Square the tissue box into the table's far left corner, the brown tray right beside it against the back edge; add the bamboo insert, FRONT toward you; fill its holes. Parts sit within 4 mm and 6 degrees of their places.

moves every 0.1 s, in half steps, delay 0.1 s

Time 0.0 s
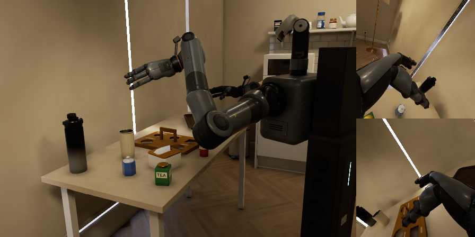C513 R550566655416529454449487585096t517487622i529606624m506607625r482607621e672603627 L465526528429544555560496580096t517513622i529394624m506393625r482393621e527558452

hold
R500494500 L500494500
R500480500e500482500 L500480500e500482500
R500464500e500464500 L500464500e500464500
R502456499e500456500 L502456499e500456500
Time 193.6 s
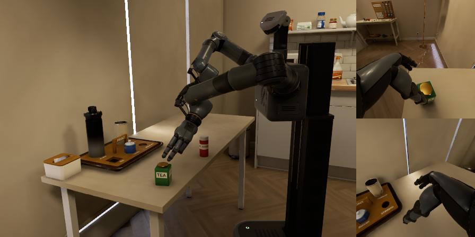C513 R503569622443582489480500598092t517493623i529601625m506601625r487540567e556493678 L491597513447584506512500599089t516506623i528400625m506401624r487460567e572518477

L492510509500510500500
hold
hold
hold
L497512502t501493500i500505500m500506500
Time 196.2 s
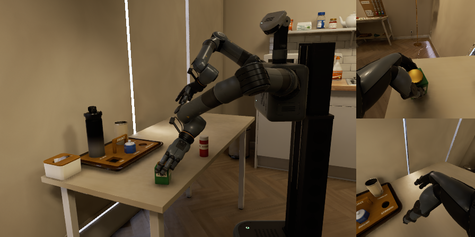C513 R503569622443582489480500598092t517493623i529601625m506601625r487540567e557493678 L484614517447584509518500598051t517488623i527420625m506420625r487458557e561526482

L468452528500504500500
L441460547500508500500
L419472565500512500500
L408478577500512500500
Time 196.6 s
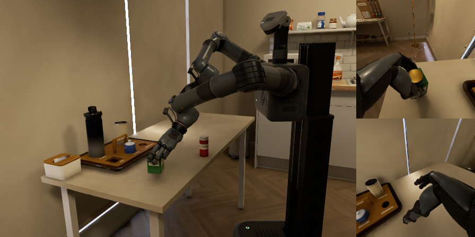C513 R503569622443582489480500598092t517493623i529601625m506601625r487540567e557493678 L474605524448584512522500598051t517488623i527420625m506420625r487458557e558524485

L403478580501512502500
L403480580501514502500
L405480576500514500500
L403478577500512500500
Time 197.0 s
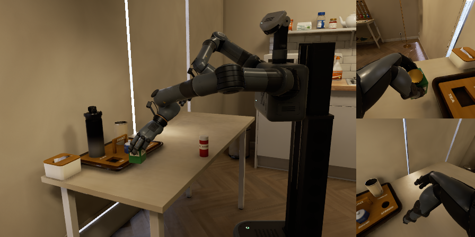C513 R503569622443582489480500598092t517493623i529601625m506601625r487540567e557493678 L453601541449584517531500595051t517488623i527420625m506420625r487458557e546527499

L403478577500512503500
L406480578500512503500
L411484571500512503500
L428504557501510502500
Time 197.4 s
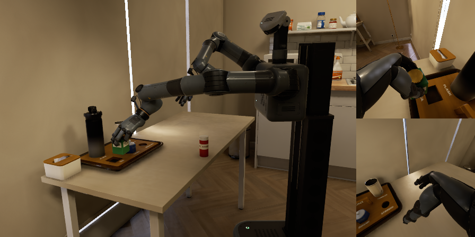C513 R503569622443582489480500598092t517493623i529601625m506601625r487540567e557493678 L432597558451585521539500592051t517488623i527420625m506420625r487458557e536532519

L448526541501508502500
L472536520
L491532505
L499518498t503483498m500508498r500499499
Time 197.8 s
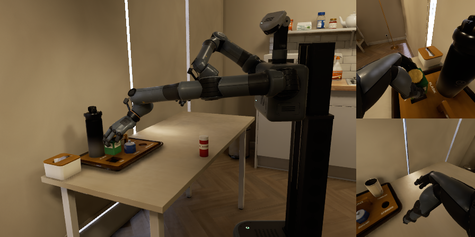C513 R503569622443582489480500598092t517493623i529601625m506601625r487540567e557493678 L423602566452585524543499590051t517488623i527420625m506420625r487458557e533540537

hold
hold
hold
L501510502
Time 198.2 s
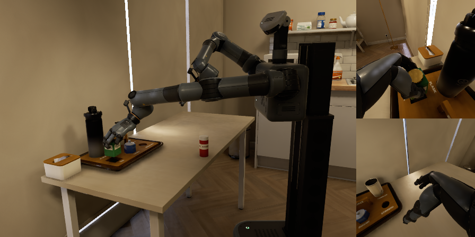C513 R503569622443582489480500598092t517493623i529601625m506601625r487540567e557493678 L423604566451584524543500590051t518488623i527420625m506421625r486457556e533541538

L501520502498502501500
L502524503497504500500
L501520502
L503512500500502500500
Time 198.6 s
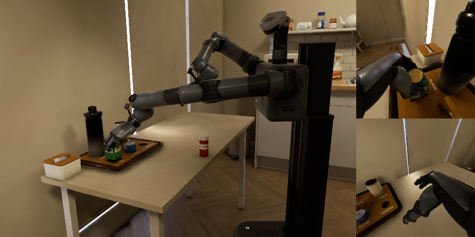C513 R503569622443582489480500598092t517493623i529601625m506601625r487540567e557493678 L423608566452585523545501589051t518488623i527420625m506421624r486457556e534543539

hold
hold
L500498500
hold
hold
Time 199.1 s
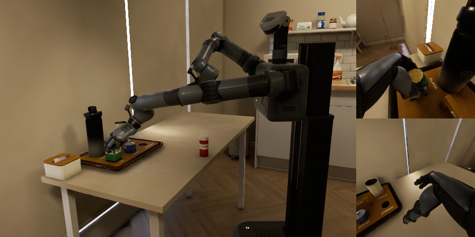C513 R503569622443582489480500598092t517493623i529601625m506601625r487540567e557493678 L423609566452584524546501589051t518488623i527420625m506421624r486457556e534544539

L500500500497502500500
L500502500497504500500
L501508502
L501514502t500483498
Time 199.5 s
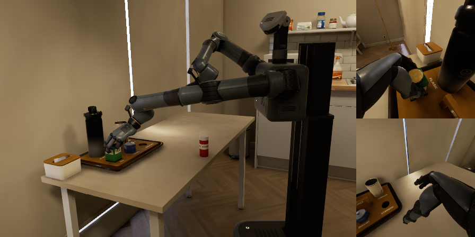C513 R503569622443582489480500598092t517493623i529601625m506601625r487540567e557493678 L423609566453585524547502588051t518488623i527420625m506421624r486457556e534544539

L501518502
L502518499
L502516499
L500512500
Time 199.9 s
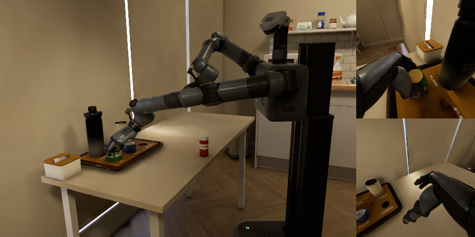C513 R503569622443582489480500598092t517493623i529601625m506601625r487540567e557493678 L423613566453585524547502588051t517488623i527420625m506421625r486457556e534546540

L500508500
hold
hold
Lt498511499i501493500m500494500
Lm500494501
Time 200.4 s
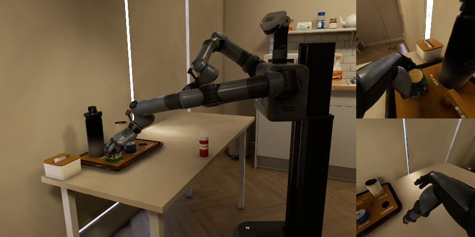C513 R503569622443582489480500598092t517493623i529601625m506601625r487540567e557493678 L423615566453585524547502588051t517488623i527420625m506421624r486457556e534547541

Lt498512500i501493500m500493501
Lt499508500i500495500m500494500
Lt500503500i500499500m500497499
Lt500498500m500499499
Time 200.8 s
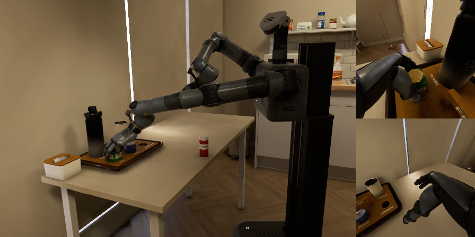C513 R503569622443582489480500598092t517493623i529601625m506601625r487540567e557493678 L423615566453585524547502588071t515500623i527412625m506413625r486457556e534547541

hold
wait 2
R509506493500498500500t500504501i500498500m500498500 L504486499t502498500i500497500m500497500r500502508
R519514482500494500500t500506501i500496500m500496500 L509472495
R531526468502488499500t500505500i500496500 L518452488
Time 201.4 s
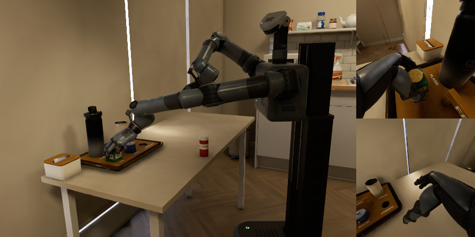C513 R504569622443582488480500598091t517493624i528600625m506600625r487540567e556493677 L423614566453585524547502588070t515498623i527412625m506411624r487458558e534546540

R543536455500484497500i500496500m500496500 L531438481501498502500r500501504
R558548441500480497500t500502500i500496500m500496500 L549434468501496502500
R567556431502476496500t500502500i500499500m500499499 L567438456500494500500
R572560427502476496500t500512501i500495501m500495500r500500498 L583452441501492502500
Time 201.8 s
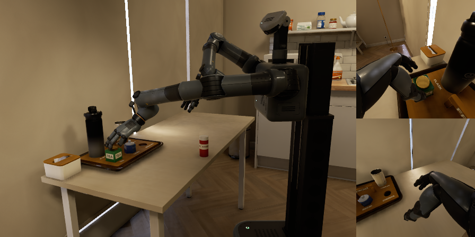C513 R513577612446583483469500595080t517499624i528594625m506595625r487540567e552495671 L430602562451584523546502589071t517497623i528410625m506409624r487460566e534536525

R571558428502476496500t500501500i500500499m500499500r500500499 L596468431503490500500
R561550438500478497500t500507500i500496500m500495500r500500498 L603476428503490500500
R548540451500482497500t500495499i500501499m500501500r500500501 L603478428501488502500
R534528465500486497500 L602480429501488502500
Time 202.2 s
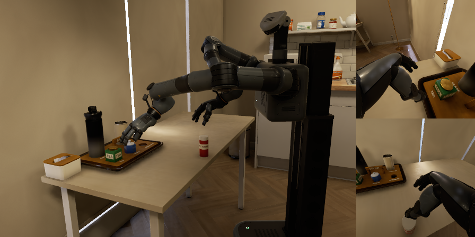C513 R528590597452584475452500588071t517505624i528592625m506592625r487540566e544500654 L450594548448583521540501592071t517497623i528410625m506409624r487460566e543525503

R524520478i500502500 L597482433503488500500
R512510490500496500500 L583484441502490499500
L569488452500492500500
R498500501 L548492467500494500500e537482473
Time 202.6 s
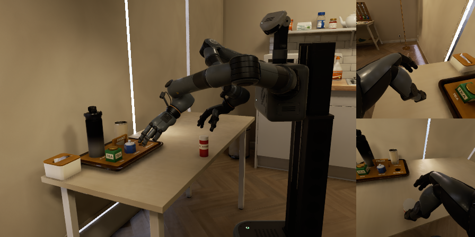C513 R534594591455585472447500585076t517501624i528593625m506593625r487540567e542503646 L470590534445582518532500595071t517497623i528410625m506409624r487460566e557519487

L529494479
L514496492
L505500496
hold
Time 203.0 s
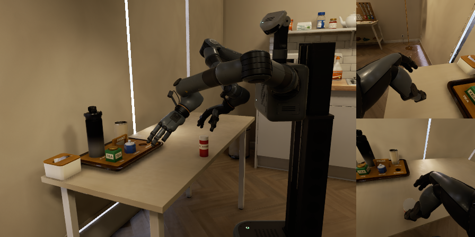C513 R534594592455585472446500584076t517501624i528593625m506593625r487540567e542503647 L478588529445582517530500596071t517497623i528410625m506409624r487460566e563516483

hold
hold
R498510497t500503500i500498500m500497500
R495524494t500509500i499492500m500492500
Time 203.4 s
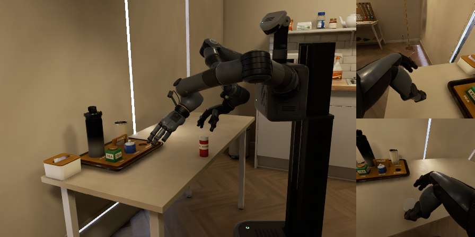C513 R534594592455585472446500584076t517501624i528593625m506593625r487540567e542503647 L478588529445582517529500596071t517497623i528410625m506409624r487460566e563516483

R493538491t500512500i499489500m500488500
R488546489499500498500t500512500i499489500m500488500
R486550488t500511500i499489500m500488500
R487548490t500510500i499488500m500488500
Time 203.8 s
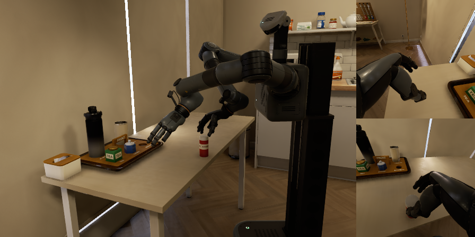C513 R532602590455585471446500584053t517512624i527582625m506581625r487540567e540508643 L478588529445582517529500596071t517497623i528410625m506409624r487460566e563516483

R489538493t500509500i499493500m500494500
R492528496t500497500i499494500m500500499
R496516498t500502499i500499499m500497498
R499506498t500507498i500497499m500494498r500500497
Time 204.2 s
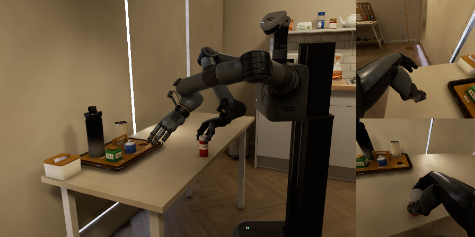C513 R530610588456585471446500584038t517518624i526571625m506575625r487540567e539514639 L478588529445582517529500596071t517497623i528410625m506409624r487460566e563516483

Rt501513498i500496499m500493499
Rr500500497
Rt500510499m500492499r500500497
Rt500508499m500493499r500500497
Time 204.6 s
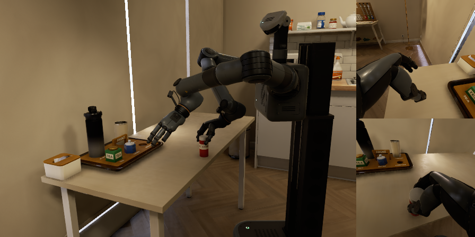C513 R529611588456585471446501584036t517519623i526569624m506574624r487540564e539514639 L478588529445582517529500596071t517497623i528410625m506409624r487460566e563516483

Rr500500497
Ri500498500r500500497
hold
Rr500501498
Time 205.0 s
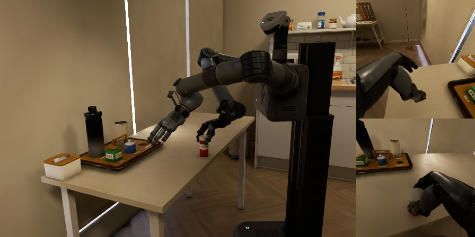C513 R529611588456585471446500584036t517519623i526569624m506573625r487540559e539514639 L478588529445582517529500596071t517497623i528410625m506409624r487460566e563516483

hold
hold
R500486500r500501499
R496468501
R475454510
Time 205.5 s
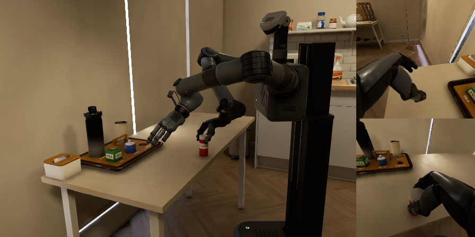C513 R529609588456585471446501584036t517519623i526569625m506573625r487542557e539514639 L478588529445582517529500596071t517497623i528410625m506409624r487460566e563516483

R451452522
R418462535499498498500
R393474545e516472572
R379480551t500510499i500496499m500492498r500501499e516482564
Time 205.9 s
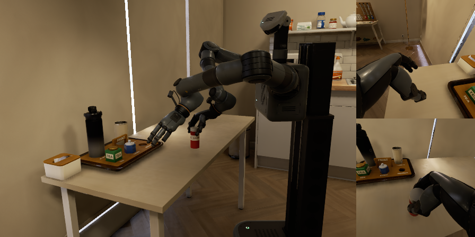C513 R516600593456585471446501584036t517519623i526569625m506573625r487542557e541506650 L478588529445582517529500596071t517497623i528410625m506409624r487460566e563516483

R376482550500498500500t501512498e513492558
R376482550i500496499m500491498 L502500499
R378480552
R376480553500498503500
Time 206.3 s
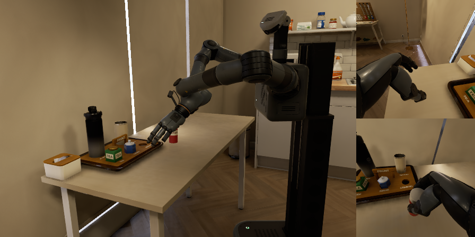C513 R488596603457585470445501583035t517519623i525568624m506573625r486543556e544504663 L478588529445582517529500596071t517497623i528410625m506409624r487460566e563516483

R375482552
R376482550
R384486547500498500500
R406504539
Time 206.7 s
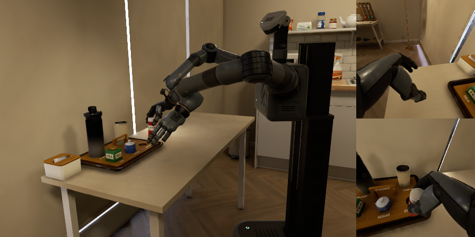C513 R461593614457585470444501583035t517519623i525568624m506573625r486543556e544508669 L478588529445582517529500596071t517497623i528410625m506409624r487460566e563516483

R430524528
R462534513
R487532503e490516485
R500522497
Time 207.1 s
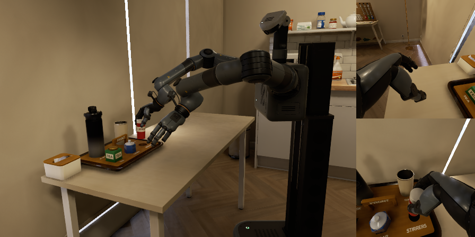C513 R448598619458585470443501582035t517519623i525568624m506573625r486543556e541516668 L478588529445582517529500596071t517497623i528410625m506409624r487460566e563516483

hold
hold
hold
R503510498502500499500
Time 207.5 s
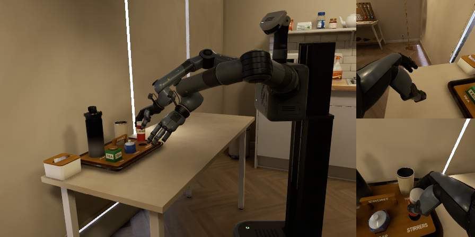C513 R448599619457585470443501582035t517519623i525568624m506573625r486543556e540516666 L478588529445582517529500596071t517497623i528410625m506409624r487460566e563516483

R505518493503500498500
R507524492503500498500
R505522493503500498500
R505514496
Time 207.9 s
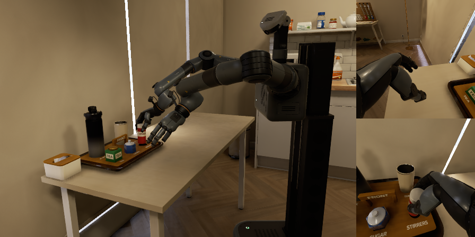C513 R449603618459586471443500582035t517519623i525568624m506573625r486543556e539518665 L478588529445582517529500596071t517497623i528410625m506409624r487460566e563516483

hold
hold
hold
R502502499502500499500
R502506499504500499500
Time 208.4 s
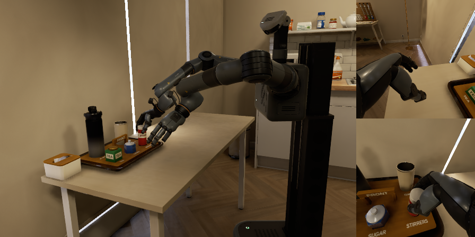C513 R450605617459587472443500582035t517519623i525568624m506573625r486543556e539519664 L478588529445582517529500596071t517497623i528410625m506409624r487460566e563516483

R500512500
R500516500
R500518500
R498516501
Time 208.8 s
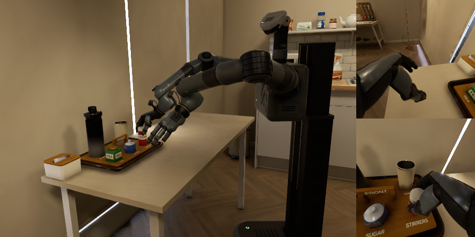C513 R450607617459587473443499582035t517519623i525568624m506573625r486543556e538520662 L478588529445582517529500596071t517497623i528410625m506409624r487460566e563516483

R500514503
R501512502
R502508499
hold
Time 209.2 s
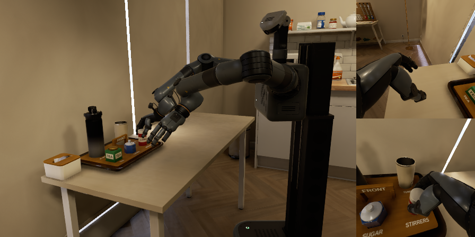C513 R450610618459587473443499582035t517519623i525568624m506573625r486543556e538522662 L478588529445582517529500596071t517497623i528410625m506409624r487460566e563516483

hold
hold
Rt496488499i500503499m500504500
Rt496489499
Rt497489499m500504500
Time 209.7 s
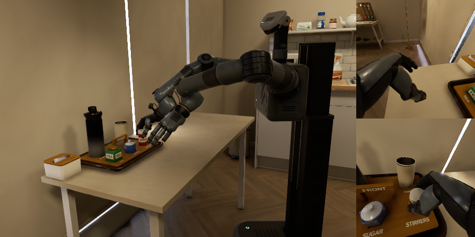C513 R450610617459587473443498582037t517517623i526569624m506573625r486543556e538522662 L478588529445582517529500596071t517497623i528410625m506409624r487460566e563516483

Rt499494500i501506501m500504500
Rt500499501i500505501m500504500
Rt500502501m500504500
Rt500503500m500503499
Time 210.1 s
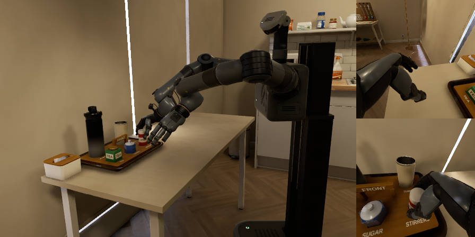C513 R450611617459587473443499582054t514507623i526575624m506579625r486543556e538522662 L478588529445582517529500596071t517497623i528410625m506409624r487460566e563516483

Rt500503500
hold
hold
R504484502t503499500i501509500m500503500r500497510
R511464504
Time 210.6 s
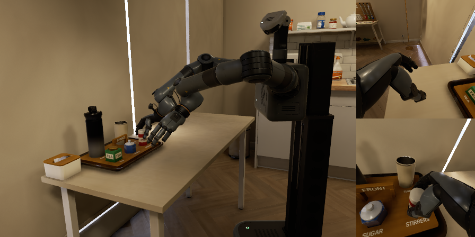C513 R450611617459587473443499582052t514510623i526576624m506582624r486543556e538522662 L478588529445582517529500596071t517497623i528410625m506409624r487460566e563516483

R523444507
R537430508r500500503
R559424504
R580426498
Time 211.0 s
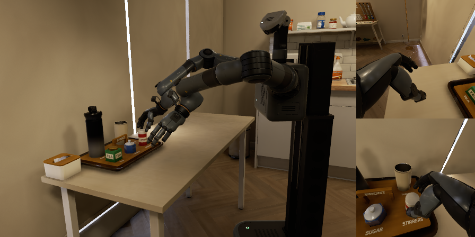C513 R454600619459587473443498582059t517509623i527584624m506585624r487540566e541514667 L478588529445582517529500596071t517497623i528410625m506409624r487460566e563516483

R604434489
R619444482e544440529
R625450480e543444522
R622454479e541452519
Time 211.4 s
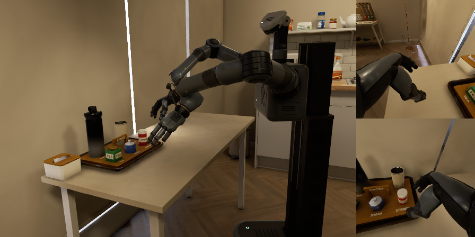C513 R472587618459587473443498582059t517509623i527584624m506585624r487540567e550500675 L478588529445582517529500596071t517497623i528410625m506409624r487460566e563516483

R607460481e535462515
R588468486e527472512
R564478490e519480508
R541486493e512486503
